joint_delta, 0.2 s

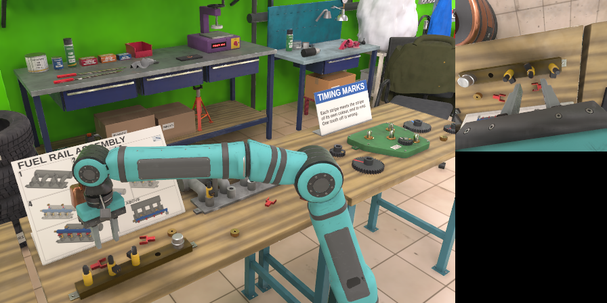R joints -55 14 75 0 90 55, 480 611 139, 0 0 -100, 0 100 0, 38. Base. Camera -398 882 816, 71 -55 -44, -62 -78 -2

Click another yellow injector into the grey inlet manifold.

R500498533500468500500 B500500500
